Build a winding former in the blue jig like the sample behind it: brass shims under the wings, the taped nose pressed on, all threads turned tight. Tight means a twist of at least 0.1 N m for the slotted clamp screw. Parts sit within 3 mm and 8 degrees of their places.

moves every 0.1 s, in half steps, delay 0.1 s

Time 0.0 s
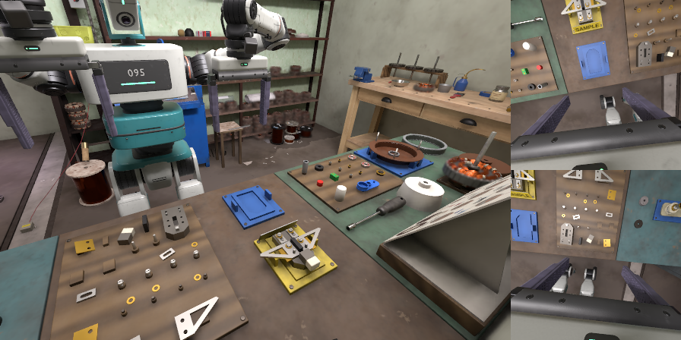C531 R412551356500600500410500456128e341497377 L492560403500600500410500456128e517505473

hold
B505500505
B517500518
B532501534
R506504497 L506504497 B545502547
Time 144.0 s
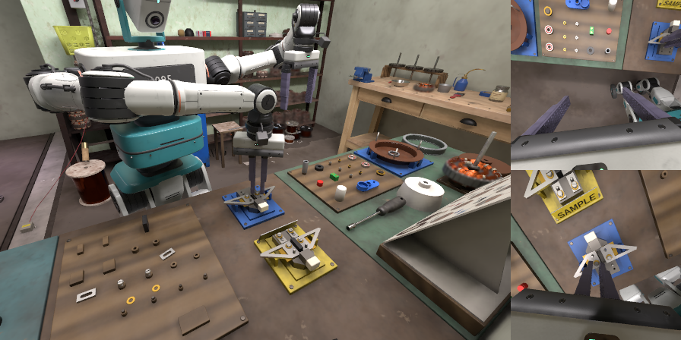C531 R504605388500600500400500500015e437529354 L539560459500600500426500433128e528527525

R494500497500390500500
R494500495500390500500
R496500496500390502500
R496500496498388502500
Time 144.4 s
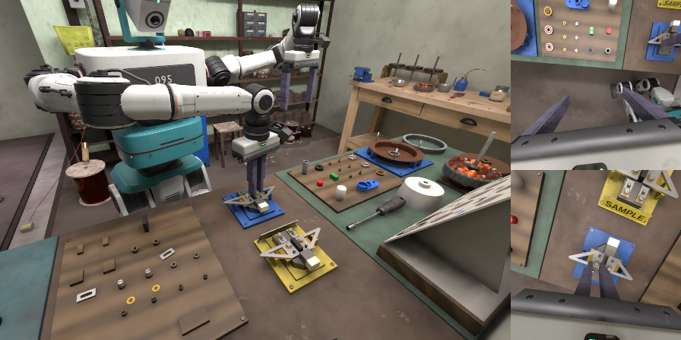C531 R503604387501600500433501426015e436531352 L539560459500600500426500433128e528527525

R498500496498396500493
R498500496500438500500
R500500498500488500500
R502500502500544500500e500490502
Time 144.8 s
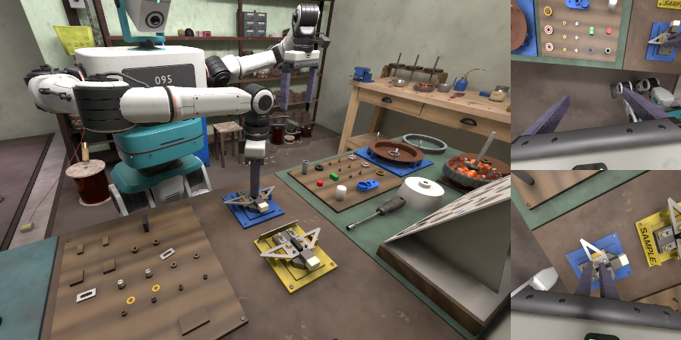C531 R502604387500600500495500400015e436532352 L539560459500600500426500433128e528527525

R502500504500586500500
R503500506500606500497
R503500506500610500500
R506500505500610500500
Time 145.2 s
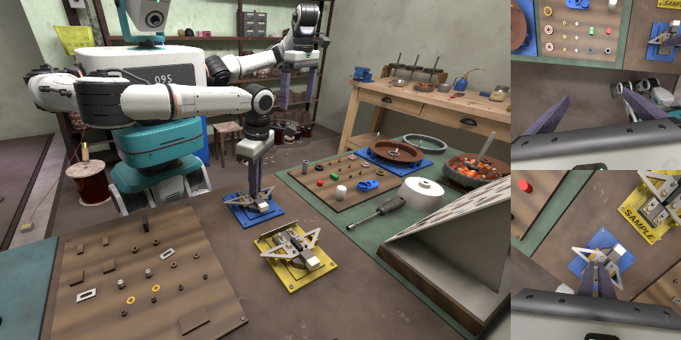C531 R503604387500600500445500416009e437530353 L539560459500600500426500433128e528527525

R506500505500610498500
R506500503500610498500
R506500503500610500500
R506500501502610500500
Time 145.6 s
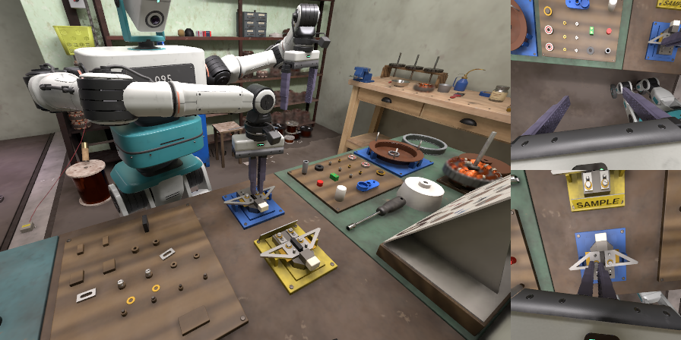C531 R504605388500600499401500485009e437529354 L539560459500600500426500433128e528527525

R506500501502602498506
R504500500500562498500
R502500500500512500500
R498500502500456500500
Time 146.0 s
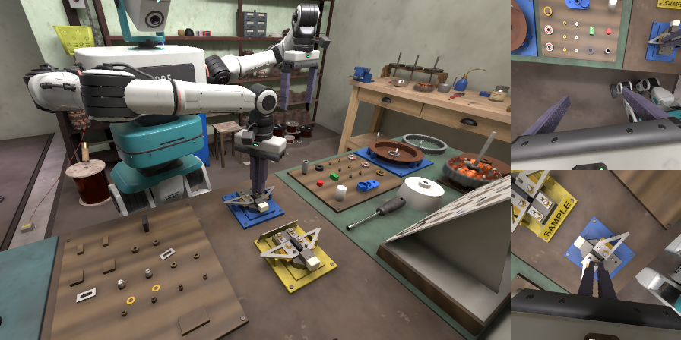C531 R505605388500600500414500550009e438528355 L539560459500600500426500433128e528527525

R496500502500414500500
R494500499500396500500
R494500499500390500500
R494500499500390500500
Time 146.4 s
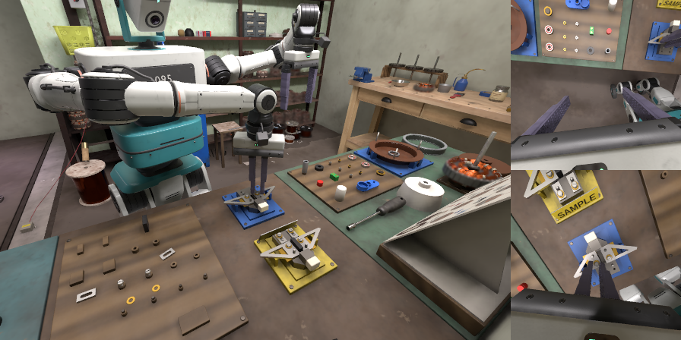C531 R504604388500600500400500500015e438529354 L539560459500600500426500433128e528527525

R494500495500390500500e496496496
R494500495500390500500
R496500496498390500500
R497500494498390500500
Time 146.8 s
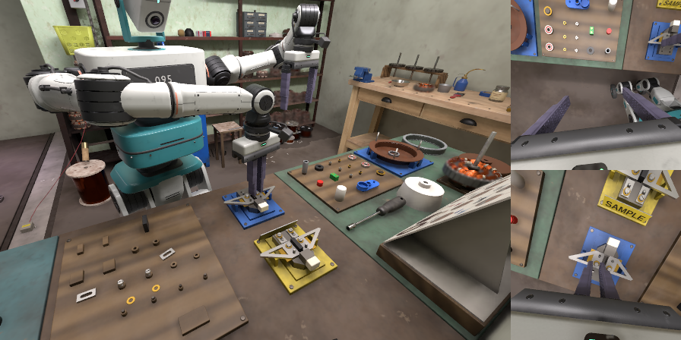C531 R503604388500600500433500426015e436530353 L539560459500600500426500433128e528527525

R499500494500396500493
R498500498500438500500
R500500500500488500500
R500500504500544502497
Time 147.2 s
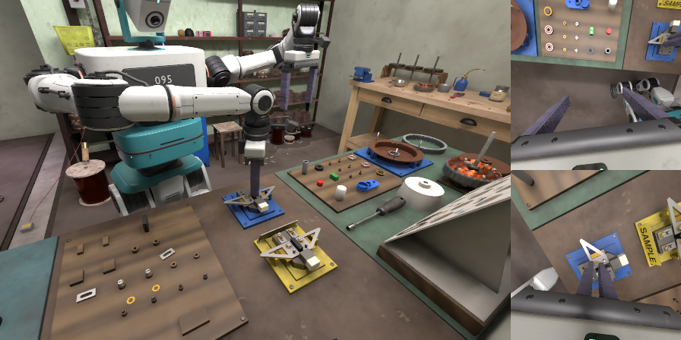C531 R502604386501600500495500400010e436531351 L539560459500600500426500433128e528527525

R501500506500586500500
R503500506500604500500
R503500506500610500500
R505500507500610500500
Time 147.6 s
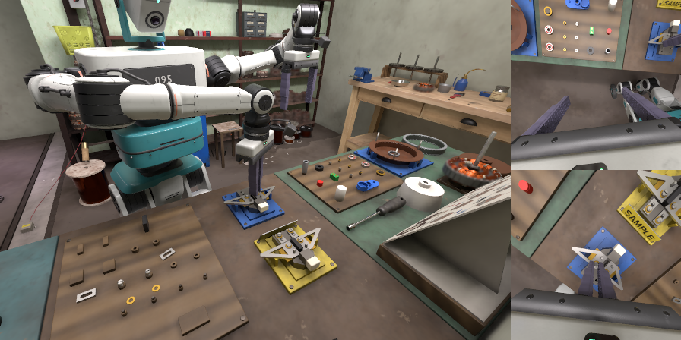C531 R503604387500600500445500416010e436530352 L539560459500600500426500433128e528527525

R506500505500610500500
R506500505502610498500
R506500503502610498500
R506500501500610498500
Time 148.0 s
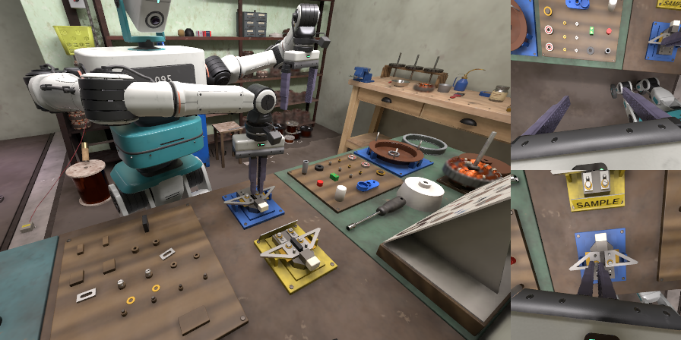C531 R504605388500600500401500485010e437529354 L539560459500600500426500433128e528527525

R506500501500604500500
R504500500500564500500
R502500502500522500500
hold
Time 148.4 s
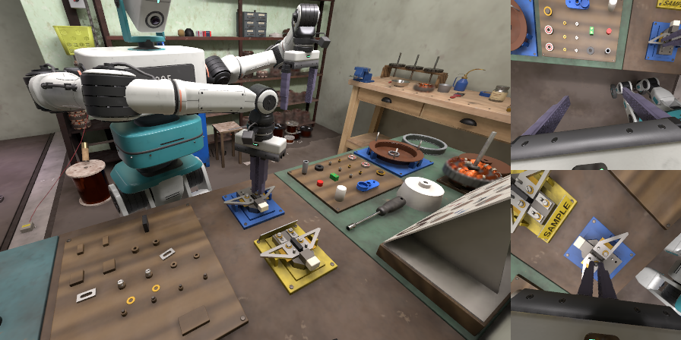C531 R505605388500600499414500551010e438528355 L539560459500600500426500433128e528527525

hold
R502500502502500498506
hold
hold
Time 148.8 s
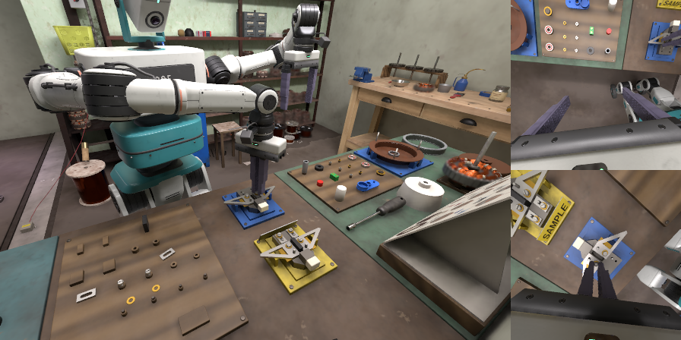C531 R505605388500600499415500553010e438528355 L539560459500600500426500433128e528527525

R502500502500498500500
R498500500500490500500
R496500498500452500500
R496500500500412500500
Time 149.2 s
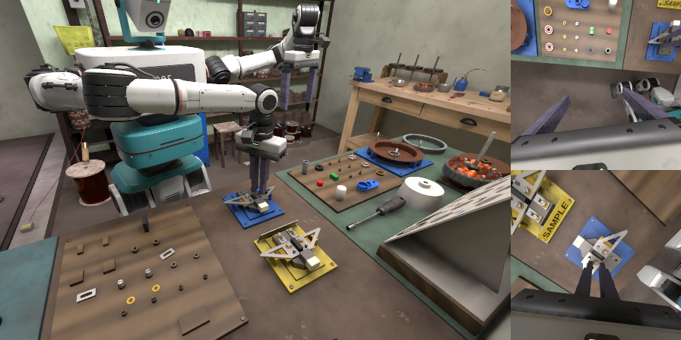C531 R505605388500600500414500551016e438528355 L539560459500600500426500433128e528527525

R494500501500394500500
R494500499500390500500
R494500497500390500500
R494500497500390500500
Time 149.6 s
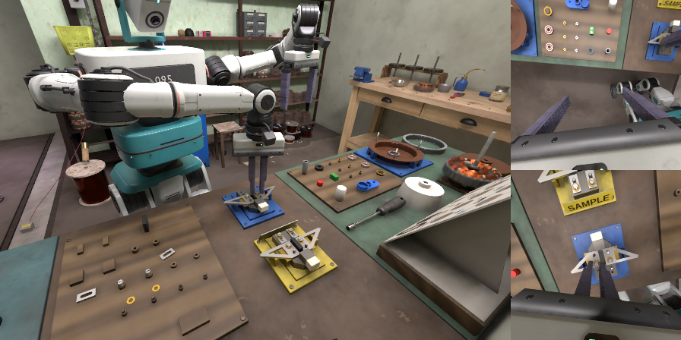C531 R504604388500600500402500479016e437530353 L539560459500600500426500433128e528527525

R494500495500390500500e495498493
R496500496498388500500
R499500494498388500500
R498500496500398502493
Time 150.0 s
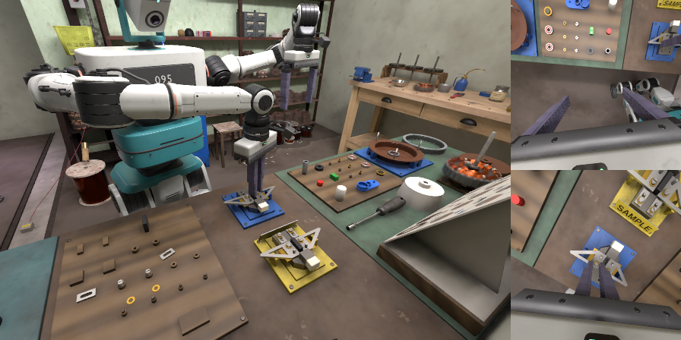C531 R503604387501600500450500413016e436530352 L539560459500600500426500433128e528527525

R498500496500438502500
R500500500500488500500
R500500504500544500500
R501500506500586500497
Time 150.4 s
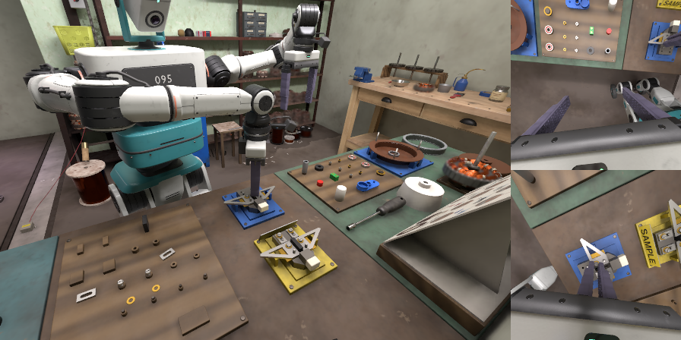C531 R502604386500600500494500400010e436531352 L539560459500600500426500433128e528527525

R503500506500604500500
R503500506500610500500
R505500507500612500500
R506500505500610500500
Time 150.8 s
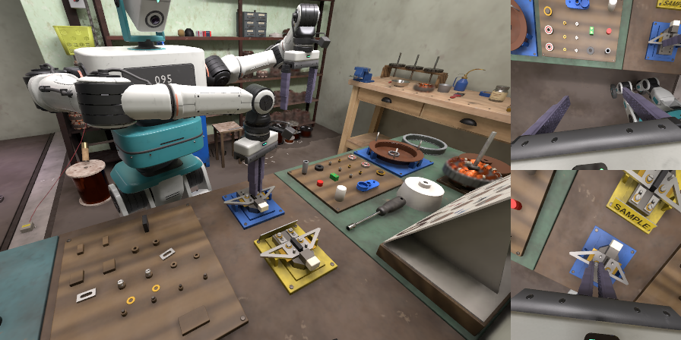C531 R503605387500600500429500430009e437530353 L539560459500600500426500433128e528527525

R506500503500610498500
R506500503500610498500
R506500501500610500500
R506500501502602500506
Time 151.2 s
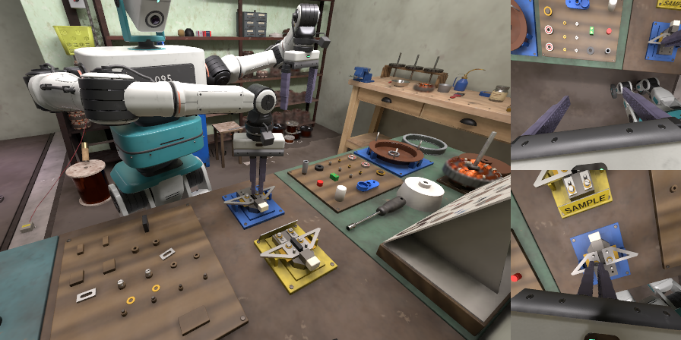C531 R504605388500600499400500506009e438529354 L539560459500600500426500433128e528527525

R504500500500562498500
R502500502500512498500
R498500500500456500500
R496500500500414500500e496500496
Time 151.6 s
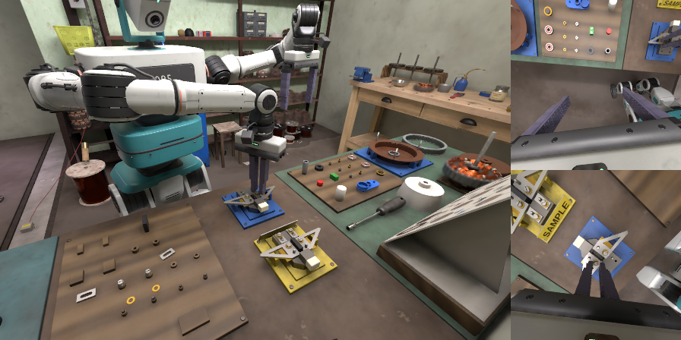C531 R505605388500600500413500549015e438529355 L539560459500600500426500433128e528527525

R494500499500396500500
R494500499500392500500
R494500497500390500500
R494500497500388500500
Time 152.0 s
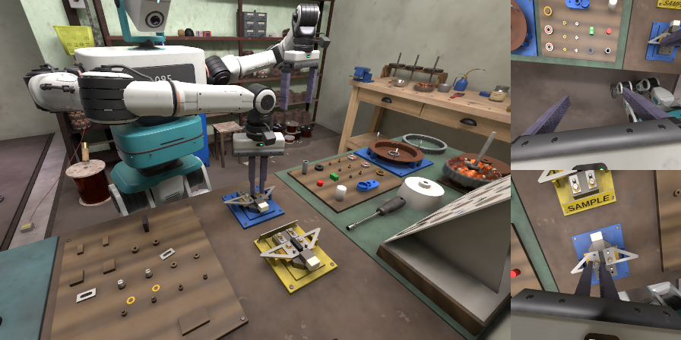C531 R504605388500600500402500480015e437529354 L539560459500600500426500433128e528527525

R494500495500390500500
R496500496500390500500
R496500496498390502500
R499500494498398502493
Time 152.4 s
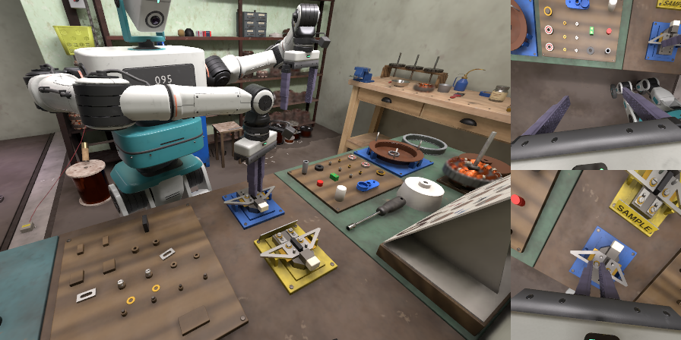C531 R503604387501600500450501414015e436531352 L539560459500600500426500433128e528527525

R500500496500438500500
R500500498500488500500
R500500504500542500500
R501500506500584500500
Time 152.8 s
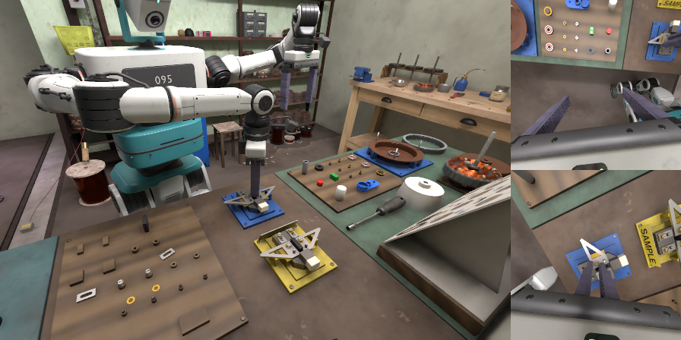C531 R503605386500600500493500400015e436532352 L539560459500600500426500433128e528527525

R501500506500604500497
R503500506500610500500
R505500507500610500500e501488506
R506500505500610498500
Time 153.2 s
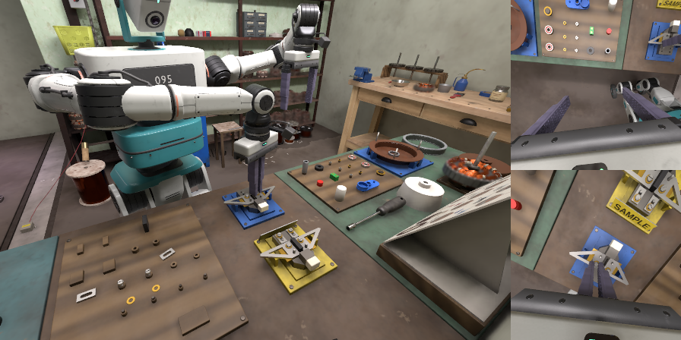C531 R503605387500600500429499430010e437531353 L539560459500600500426500433128e528527525

R506500505500612498500
R506500503502612500500
R506500501502610500500
R506500501500602498500
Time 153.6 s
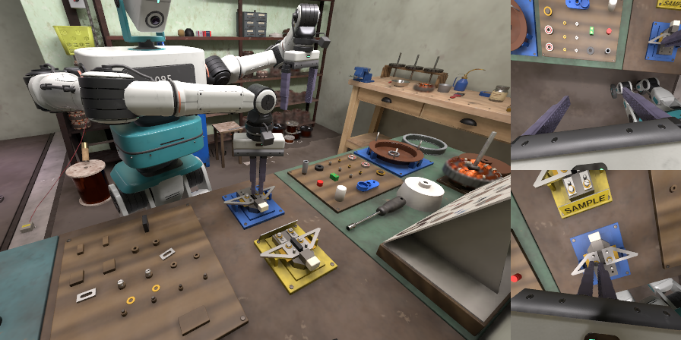C531 R504605388500600500400500506010e438529354 L539560459500600500426500433128e528527525

R504500500500564498500
hold
hold
R502498502500500500500
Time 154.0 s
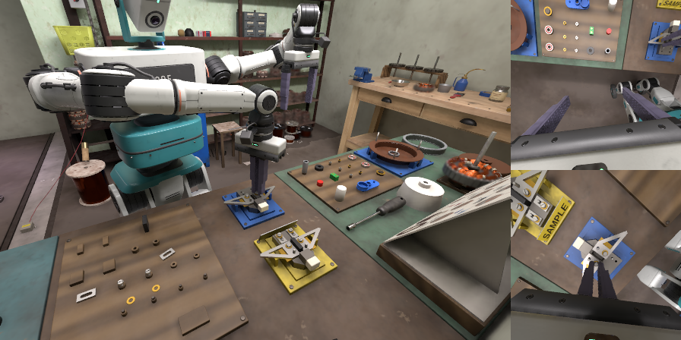C531 R505605388500600500415500553010e438528355 L539560459500600500426500433128e528527525

hold
hold
R500500500500500500500
hold
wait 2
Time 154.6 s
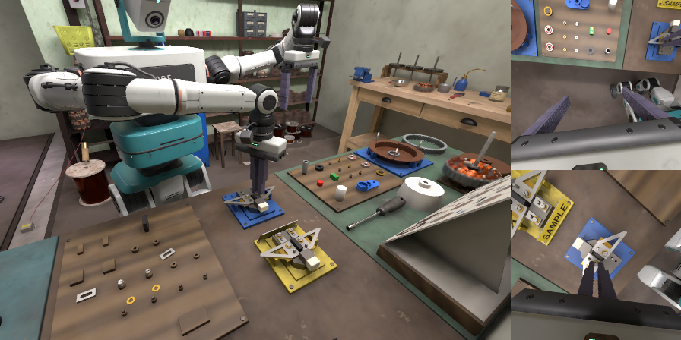C531 R505605388500600499415500553010e438528355 L539560459500600500426500433128e528527525

R500500500500500500506
hold
hold
R500500500
R500500500500496500500
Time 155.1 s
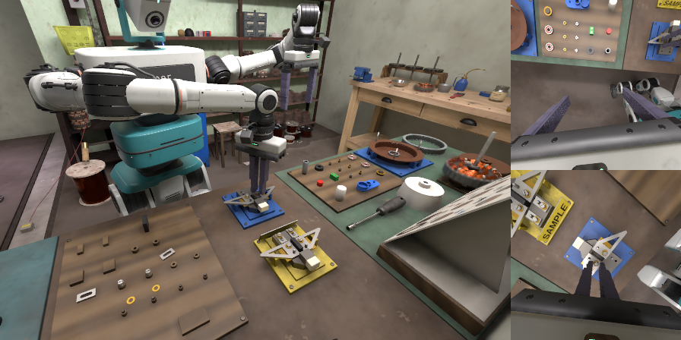C531 R505605388500600499415500553016e438528355 L539560459500600500426500433128e528527525

R498500502502460500500
R496500502502416500500
R496500502500396500500
R496500502500390500500
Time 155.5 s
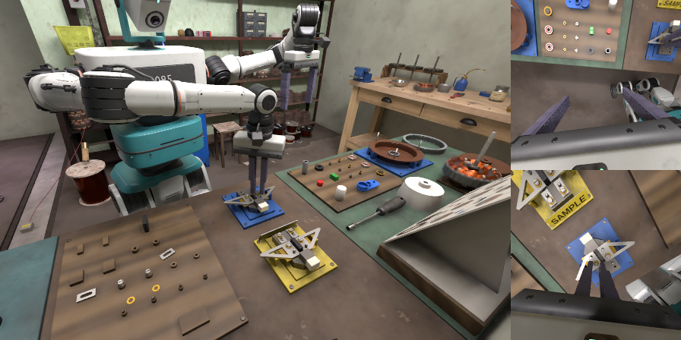C531 R504605388500600500401500515016e438529354 L539560459500600500426500433128e528527525

R494500499500388500500
R492500495500390500500
R494500495500390500500
R496500496500390500500
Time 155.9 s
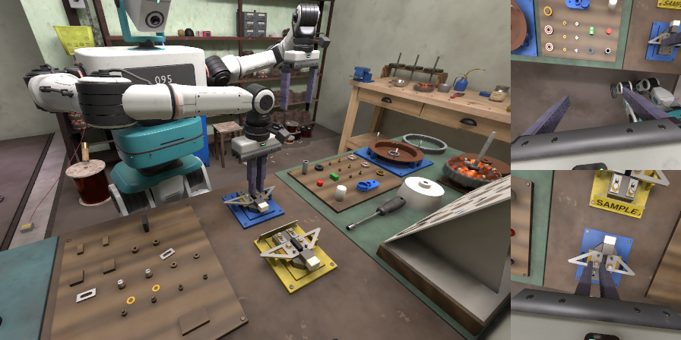C531 R503604388500600500423500436016e437531353 L539560459500600500426500433128e528527525

R496500496500390500500
R499500494500392500493
R500500496498428500500
R500500498498478500500
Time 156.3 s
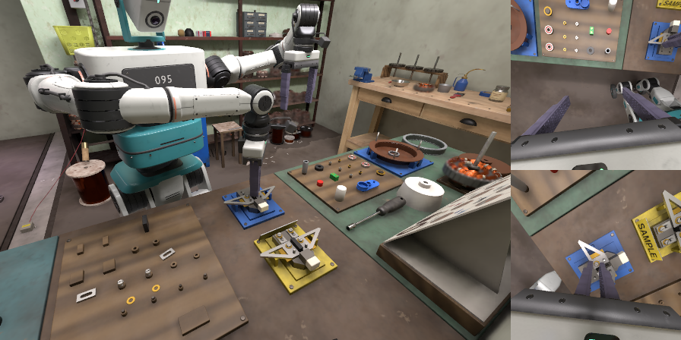C531 R503605386500600500491500400016e436532351 L539560459500600500426500433128e528527525

R500500502500534500500
R502500504500580500500
R501500506500602500497
R503500506500608500500
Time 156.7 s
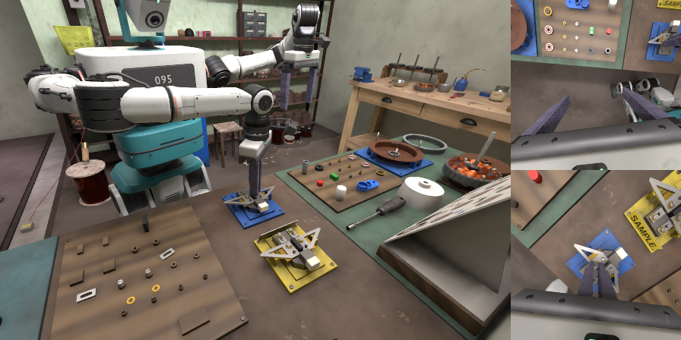C531 R503605387500600499458500409010e436532352 L539560459500600500426500433128e528527525

R503500506502610500500e503488506
R506500505502610500500
R506498505500610500500
R506498503500610498500
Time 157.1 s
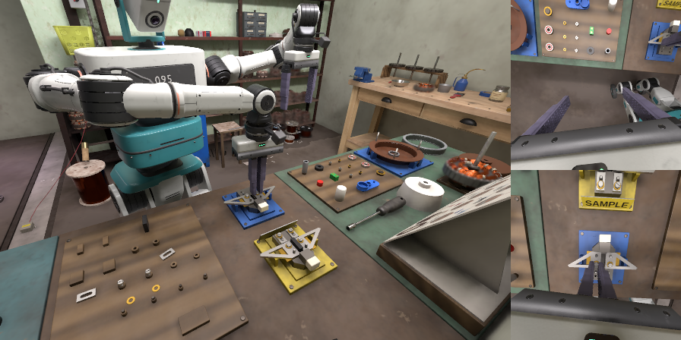C531 R504605388500600500405499470009e437530353 L539560459500600500426500433128e528527525

R506498503500612498500
R506498501500608500506
R504498500502572500500
R502498502500522498500
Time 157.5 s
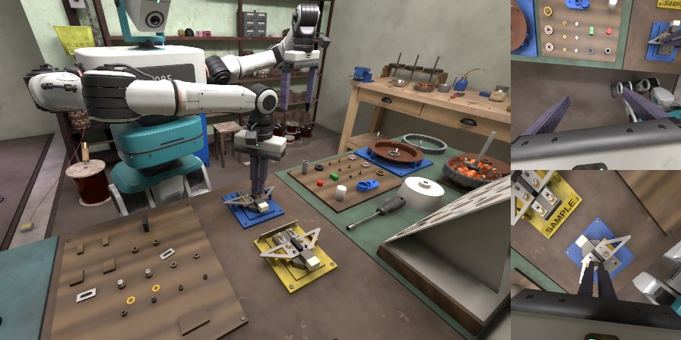C531 R505605388499600499412500547009e438529355 L539560459500600500426500433128e528527525

R500498502500466498500
R498498504500420500500
R494502499500398500500
R494502499500390500500
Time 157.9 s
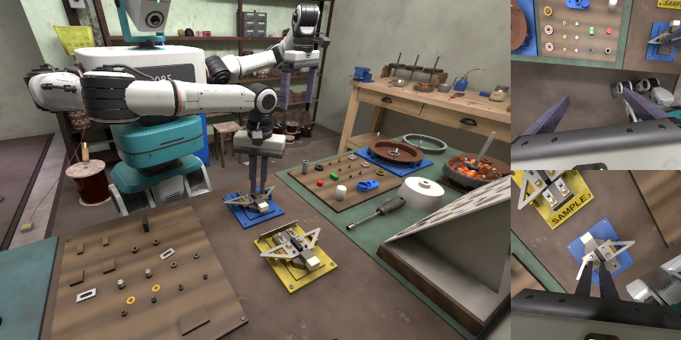C531 R504604388500600500401500515015e438529354 L539560459500600500426500433128e528527525

R492500497500390500500
R494500497500390500500
R494500495500390502500
R494500495498388502500
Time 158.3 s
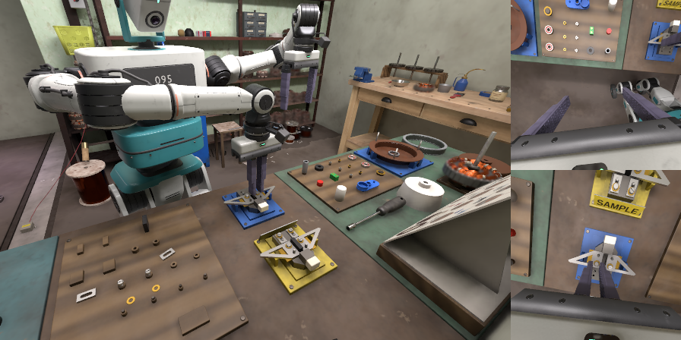C531 R503604388500600500423501436015e437531353 L539560459500600500426500433128e528527525

R497500494500388500500
R499500494500392500493
R500500496500430500500
R500500500500478500500
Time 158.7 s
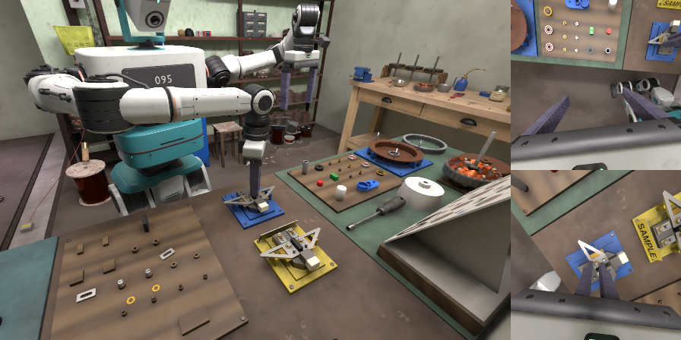C531 R502604387500600500491500400015e436532352 L539560459500600500426500433128e528527525

R500500502500534500500
R502500504500580500500
R501500506500602500497
R503500506500608500500
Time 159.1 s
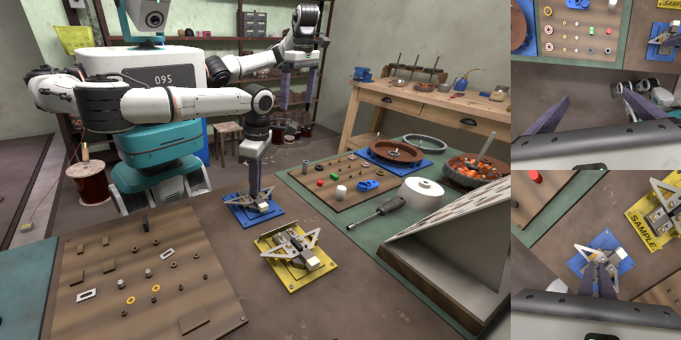C531 R503604387500600500458500409010e436532352 L539560459500600500426500433128e528527525

R505500507500610500500e505488509
R506500505500610500500
R506500505500610500500
R506500503500610498500
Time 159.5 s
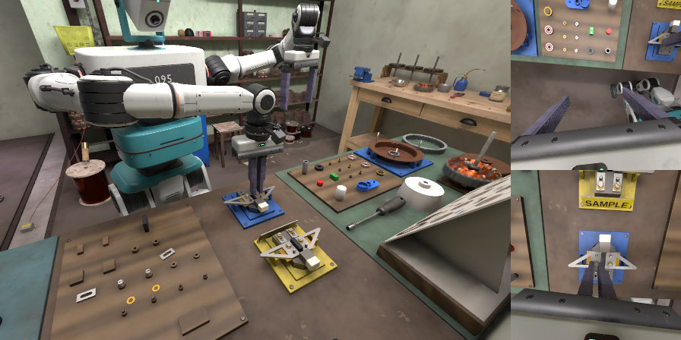C531 R504605388500600499405500470010e437530353 L539560459500600500426500433128e528527525

R506500501500610498500
R506500501502608500500
R506500501502574500500
R502500500500530498505
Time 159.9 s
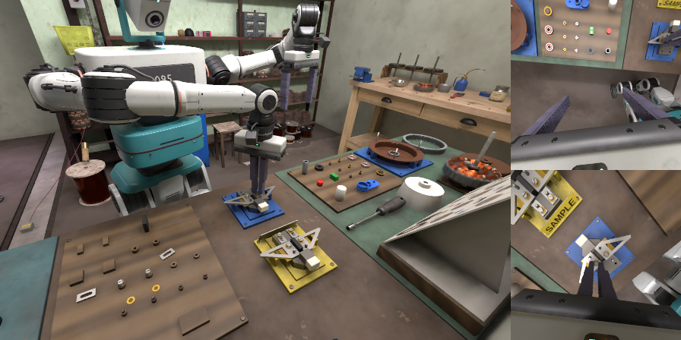C531 R505605388499600500412499547010e438529355 L539560459500600500426500433128e528527525

hold
R500500500500500500500
hold
hold
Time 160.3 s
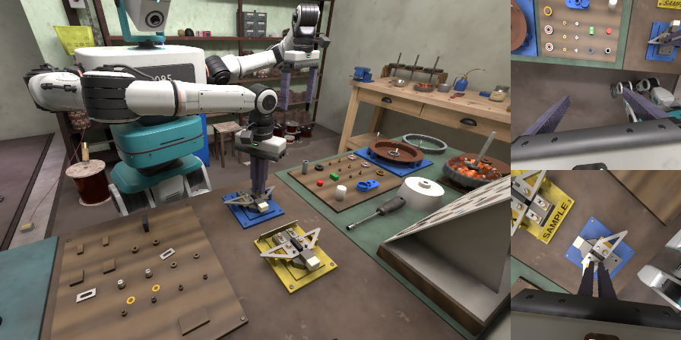C531 R505605388500600500415500553009e438529355 L539560459500600500426500433128e528527525

hold
hold
R500500500500500500510
R500500500500500500506
R498500500500482500500
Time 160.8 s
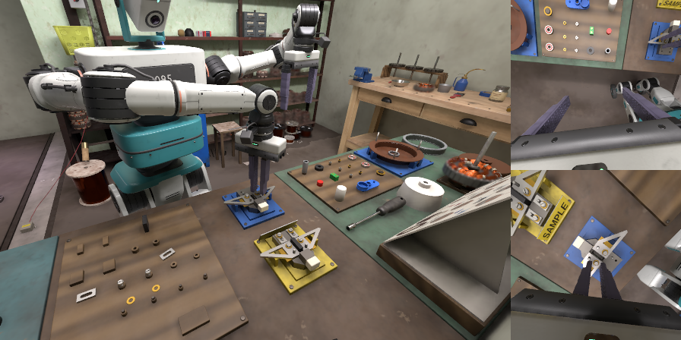C531 R505605388500600500415500553019e438529355 L539560459500600500426500433128e528527525

R496500500500440500500
R496500500500404500500
R494500501500392500500
R494500499500390500500
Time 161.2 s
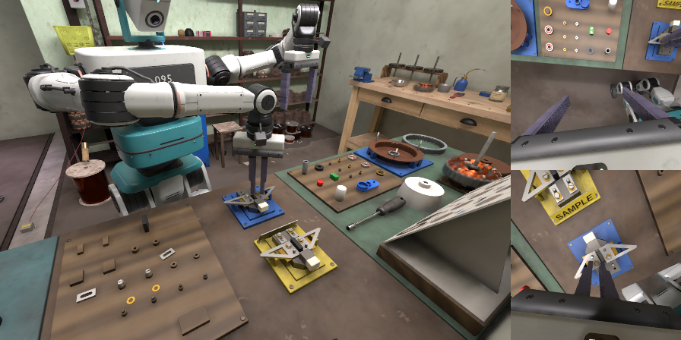C531 R504604388500600500400500504015e438530354 L539560459500600500426500433128e528527525

R494500497500390502500
R494500497500406502484
R498500500500450500500
R500500500500486500500
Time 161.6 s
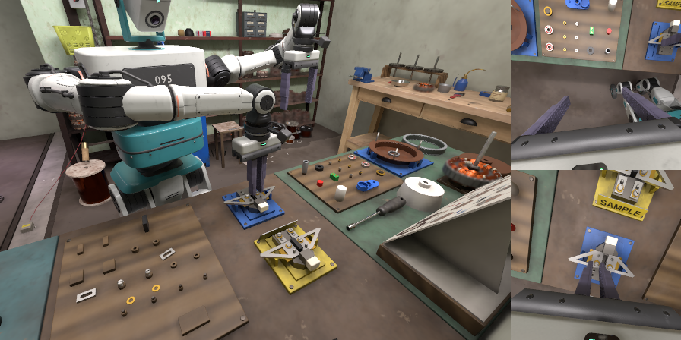C531 R503604388500600500422500437015e437531353 L539560459500600500426500433128e528527525

R500500500
hold
hold
R502500502500516498500
R504500502500560498500
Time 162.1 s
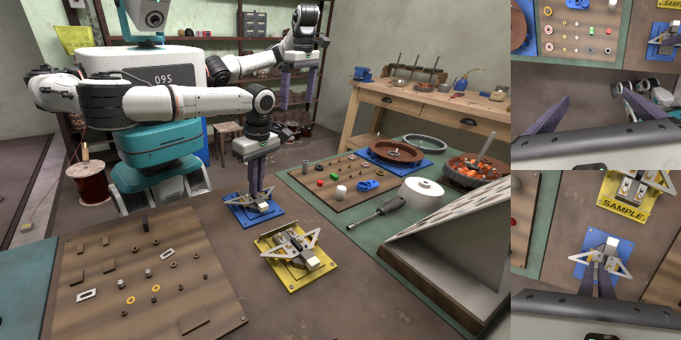C531 R503604388500600500424500435009e437531353 L539560459500600500426500433128e528527525

R506500503500596500500
R508500503500610500500e507488511
R508500501500612500500
R508500501500612498500
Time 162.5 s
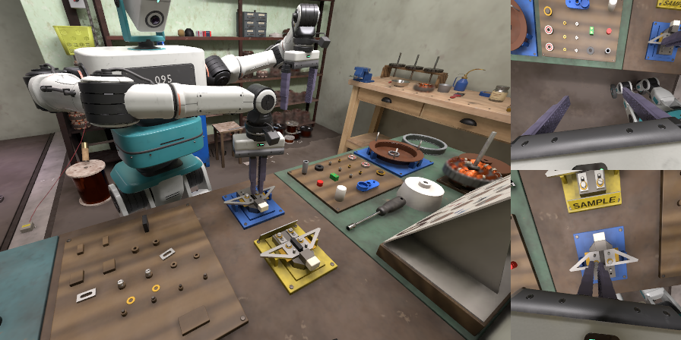C531 R504604388499600500400499491010e438530354 L539560459500600500426500433128e528527525

R506500499500594498500
R504500498500552498500
R500500498
R500500498500502500500
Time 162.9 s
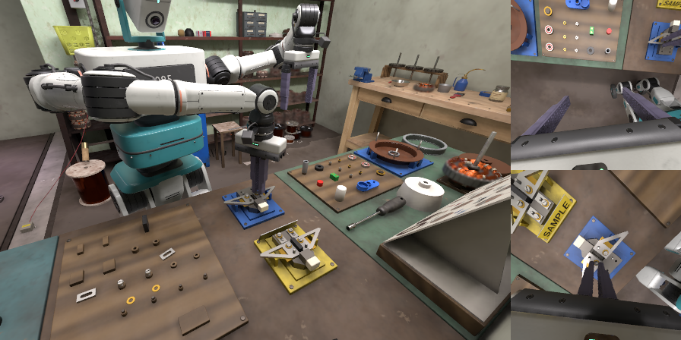C531 R505604388500600500414500552009e438529355 L539560459500600500426500433128e528527525

hold
hold
R500500500500500500510
R500500500500500500506
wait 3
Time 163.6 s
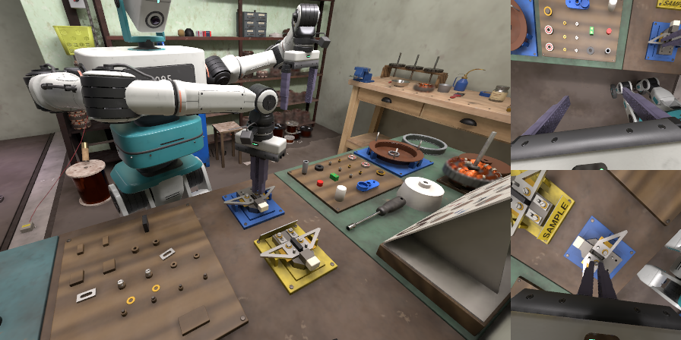C531 R505604388500600500415500553009e438529355 L539560459500600500426500433128e528527525

hold
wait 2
R496500500500454500500
R494500501500406500500
R494500501500390500500
